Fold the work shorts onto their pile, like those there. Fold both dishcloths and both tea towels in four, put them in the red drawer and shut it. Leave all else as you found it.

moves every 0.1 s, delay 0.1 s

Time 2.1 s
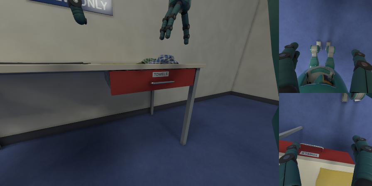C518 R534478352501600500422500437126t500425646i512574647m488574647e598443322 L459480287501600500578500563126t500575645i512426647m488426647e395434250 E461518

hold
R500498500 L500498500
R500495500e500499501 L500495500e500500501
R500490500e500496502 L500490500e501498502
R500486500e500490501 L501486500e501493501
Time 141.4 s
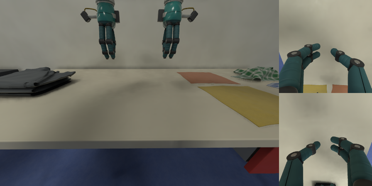C526 R526506351500600500501500400025t500479646i512520646m488520647e577444298 L471506351500600500500500600025t500522646i512479647m488479647e415452299 E500526

B498460500
B498461500
B497461501
B497462501
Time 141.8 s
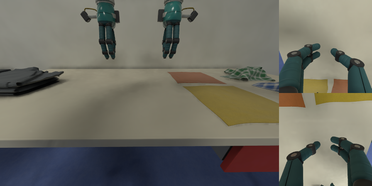C526 R526506351500600500501500400025t500479646i512520646m488520647e579444298 L471506351500600500500500600025t500522646i512479647m488479647e417452299 E500526

B498462500
B498462500
B498463500
B498464500
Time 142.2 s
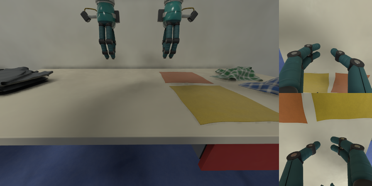C526 R526506351500600500501500400025t500479646i512520646m488520647e577444298 L471506351500600500500500600025t500522646i512479647m488479647e415452299 E500526

B498464500
B498465500
B498466500
L500500500 B498466501
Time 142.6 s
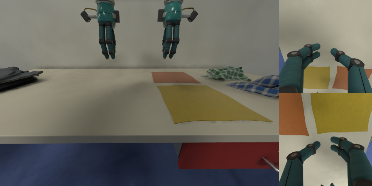C526 R526506351500600500501500400025t500479646i512520646m488520647e577444298 L471506351500600500500500600025t500522646i512479647m488479647e415452299 E500526

B498467501
B498469500
B498470500
B498470500
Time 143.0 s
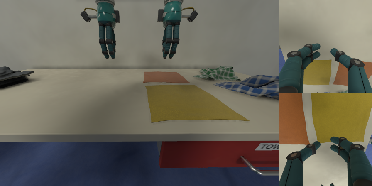C526 R526506351500600500501500400025t500479646i512520646m488520647e579444298 L471506351500600500500500600025t500522646i512479647m488479647e417452299 E500526

B498471500
B498473500
B499474500
B499475500
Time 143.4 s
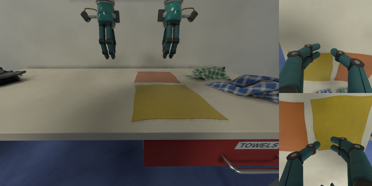C526 R526506351500600500501500400025t500479646i512520646m488520647e579444298 L471506351500600500500500600025t500522646i512479647m488479647e417452299 E500526

B499476500
B498477500
B498478501
B499479501
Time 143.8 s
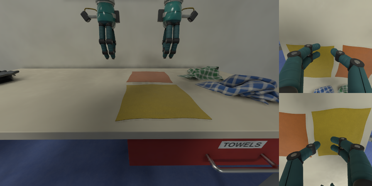C526 R526506351500600500501500400025t500479646i512520646m488520647e578444298 L471506351500600500500500600025t500522646i512479647m488479647e416452299 E500526

B499481500
B499482500
B499483500
B499485500
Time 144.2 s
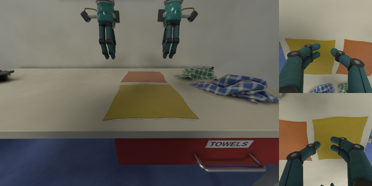C526 R526506351500600500501500400025t500479646i512520646m488520647e579444298 L471506351500600500500500600025t500522646i512479647m488479647e417452299 E500526

B499487500
B499488500
B500489500
B500490500
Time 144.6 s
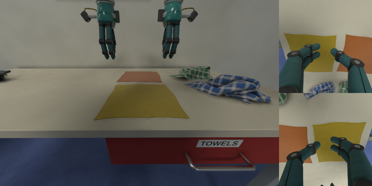C526 R526506351500600500501500400025t500479646i512520646m488520647e579444298 L471506351500600500500500600025t500522646i512479647m488479647e417452299 E500526

B500492500
B499493500
B499495500
B500496500
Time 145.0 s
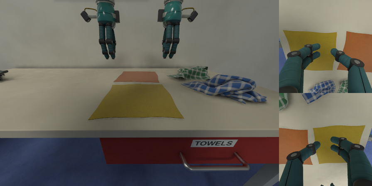C526 R526506351500600500501500400025t500479646i512520646m488520647e579444298 L471506351500600500500500600025t500522646i512479647m488479647e417452299 E500526

hold
hold
hold
hold
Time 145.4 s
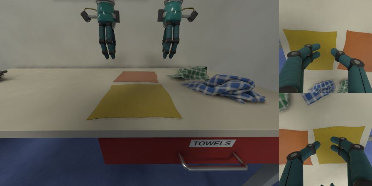C526 R526506351500600500501500400025t500479646i512520646m488520647e579444298 L471506351500600500500500600025t500522646i512479647m488479647e417452299 E500526

hold
hold
R499505505 L499505504
R498511510499500500500 L498511508499500500500
R497519515 L498518513
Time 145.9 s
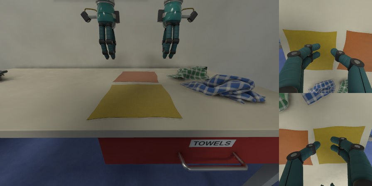C526 R526507353500600500501500400025t500479646i512520646m488520647e577446299 L471507352500600500499500600025t500522646i512479647m488479647e418454300 E500526

R497523518499500500500 L498522515499500500500
R497525518498500500500 L498525514498500500500
R497526516 L498525513
R497527513499500500500 L498526511499500500500
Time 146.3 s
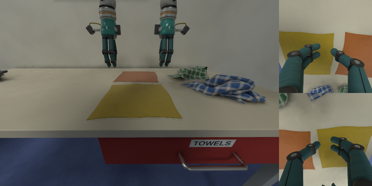C526 R525517360500600497501497400025t500478646i512520646m488520647e568454302 L470518358500600497499503600025t500522646i512479647m488479647e424460301 E500526

R498526510499500500500 L499526509499500500500
R499527508499500500500 L499527506498500500500
R499527506499500500500 L499527504
R499528503 L500528503
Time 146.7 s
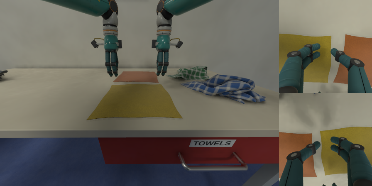C526 R524530364500600494501494400025t500478646i512520646m488520647e561462304 L469529361500600494499506600025t500522646i512479647m488479647e428466302 E500526

R499526501 L500526501500500500500
R500521500 L500521500
R500514500500500500500 L500513500
R500506500 L500506500
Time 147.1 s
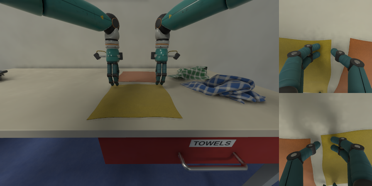C526 R524540364500600494501494400025t500478646i512520646m488520647e559468304 L469539362500600494499506600025t500522646i512479647m488479647e430471302 E500526

hold
hold
R500503498t500505500i500496500m500495500 L500503498t500495500i500506500m500506500
R500503496 L500503496
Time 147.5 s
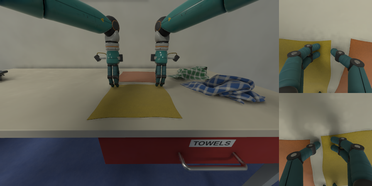C526 R524540365500600495501495400024t500479645i512520646m488520647e560468304 L469540362500600495499505600025t500521645i512479647m488479647e429471302 E500526

R500503495i500495500m500495500 L500503495t500495500i500506500m500506500
R500502496t500505500i500495500m500495500 L500503495t500495500i500507499m500506499
R500502496i500495500m500495500 L499503496t500495500i500506499m500506499
R500502496t500505500i500495500m500495500 L499503496t500495500i500506500m500506500
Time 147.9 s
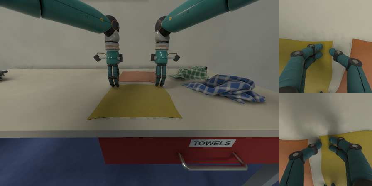C526 R524540363500600495501495400013t500484645i512515646m488514647e562467304 L470540361501600495499505600012t500516646i512487647m488487647e427471302 E500526

R501502496t500504500i500495500m500495500 L499503495t500495500i500505500m500505500
R501502496t500504500i500495500m500495500 L500503495t500495500i500505500m500505500
Rt500504500i500495500m500495500 Lt500495500i500505500m500505500
Rt500504500i500495500m500495500 Lt500495500i500505500m500505500
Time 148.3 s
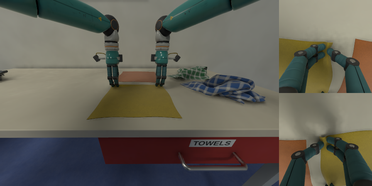C526 R524540362500600495501495400004t500488645i512510647m488509647e563467304 L470540359501600495499505600001t500511645i512493647m488492647e426471302 E500526

Rt500505500i500495500m500495500 Lt500495500i500505500m500505500
Rt500505500i500494500m500494500 Lt500495500i500505500m500505500
Rt500505500i500494500 Lt500493497i500506497m500506497
Rt500507497i500494497m500494497 Lt500482490i500515492m500515492
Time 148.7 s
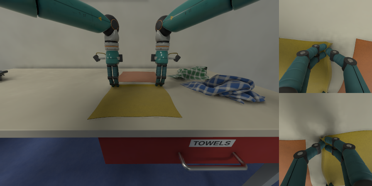C526 R524540362500600494501494400000t500491646i512506647m488505648e563467304 L470540359500600495499505600000t500509647i512495648m488495648e426471302 E500526

Rt500519490i500485492m500485492 Lt500472483i500523487m500523487
Rt500528483i500478487m500477487 Lt500471482i500525487m500524487
Rt500529482i500476487m500477487 Li500524487
R501504500
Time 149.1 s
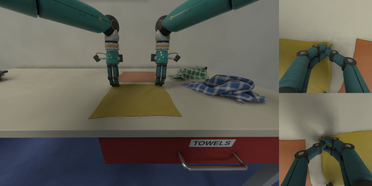C526 R524540362500600494501494400000t500495645i512504647m488499645e563467304 L470540359501600495500505600000t500507645i512496647m488498647e426471302 E500526

Rt500518488i500487493m500484491
R500500500
R500498500t500518487 L498502500
R500494499501500500500t500519487 L499498499501500500500
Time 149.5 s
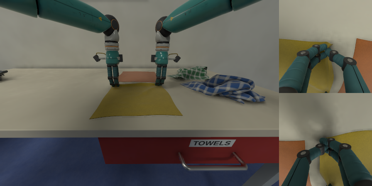C526 R524541361500600494501494400000t500502642i512494642m488496644e563467304 L470540359500600495499505600000t500507645i512496647m488498647e426471302 E500526

R500489497503500500500 L499492496503500500500
R500484493505500500500 L499485493505500500500
R500482489506500500500 L500481491505500500500
R500482487506500500500 L500482488505500500500
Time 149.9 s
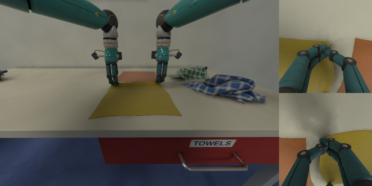C526 R524536360500600499501499400000t500502642i512494643m488495644e569463303 L469536357500600499499501600000t500507645i512496647m488498647e421468301 E500526

R500483485505500500500 L500484486506500500500
R500485483505501500500 L500485484506500500500
R500487483505500500500 L500487484505500500500
R501491486504500500500t500493504i500510504m500509503 L501491487504500500500
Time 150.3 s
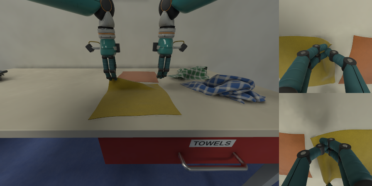C526 R524529354500600508500508400000t500502642i512494643m488495644e578455300 L469529351500600508500492600000t500507645i512496647m488498647e412463298 E500526

R501495491502500500500 L501495491
R500498496t500494503 L500498496
Rt500494502i500507503
Rt500493502i500507503m500506502
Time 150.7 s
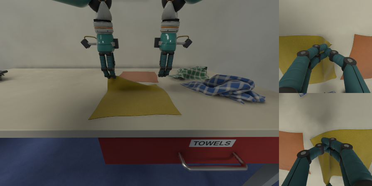C526 R524526349500599512501512401000t500501643i512498644m488499645e582452299 L469526347500599512500488599000t500507645i512496647m488498647e409461297 E500526

hold
Rt500493502
hold
Rt500494502
Rt500494502
Ri500508503
Rt500494501
hold
Rt500494501
Rt500493502i500510504m500508503
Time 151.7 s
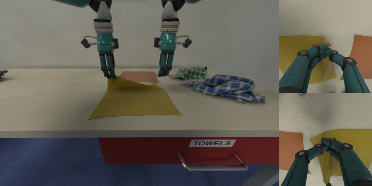C526 R524526349500599512501512401000t500499641i512497643m488499644e582452299 L469526347500599512500488599000t500507645i512496647m488498647e409461297 E500526

R499501502500498500500t500488503i500516505m500514504 L500500500501500500500
R497501505499495500500t500477503i500524505m500524504
R495502507497492500500t500471503i500530505m500529504
R495502509497490499500t500474503i500526505m500522502
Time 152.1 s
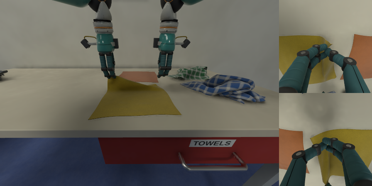C526 R523526351499599510506510401007t500487643i512508646m488513647e581453299 L469526347500599512500488599000t500507645i512496647m488498647e409461297 E500526

R495502510497489499500t500489501i500514501
R494502511496489499500t500497501i500506500m500503500
R494503510496489499500t500501501i500502500
R494503510497489499500i500500499m500498499
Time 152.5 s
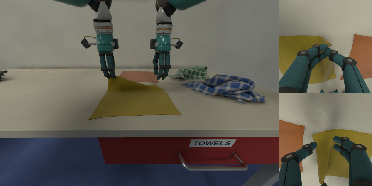C526 R520527356500600503525503403040t500470645i512528648m488528648e573456302 L469526347500599512500488599000t500507645i512496647m488498647e409461297 E500526

R494502510497489499500t500502500i500499499
R494502509497489499500i500499499
R496502507498492500500i500499500
R498502505499495500500t500501501i500499500m500499500
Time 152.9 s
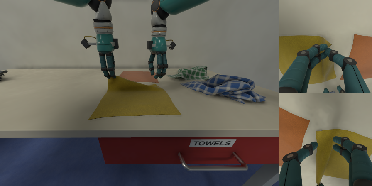C526 R518528359500600499538499408037t500472645i512526647m488526647e566459303 L469526347500599512500488599000t500507645i512496647m488498647e409461297 E500526

R499501503
Rt500501501i500499500
Rt500502500i500499500m500499500
Ri500499500
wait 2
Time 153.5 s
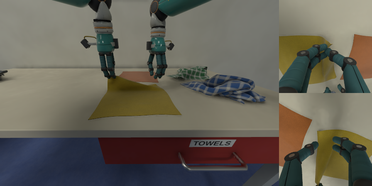C526 R518528360500600499541498409034t500474646i512525647m488525647e564460303 L469526347500599512500488599000t500507645i512496647m488498647e409461297 E500526

hold
R499499500
hold
R500500500
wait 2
R500504500
R500509500
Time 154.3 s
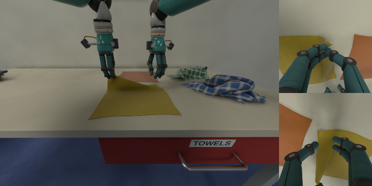C526 R517528360500600499541499409034t500474646i512525647m488525647e563460303 L469526347500599512500488599000t500507645i512496647m488498647e409461297 E500526

R500514500
R500518501
R500519500
R500518500
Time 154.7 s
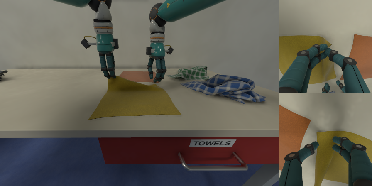C526 R517535360501600498541498409034t500474646i512525647m488525647e563464304 L469526347500599512500488599000t500507645i512496647m488498647e409461297 E500526

R500514500
R500510500
R500505500
hold
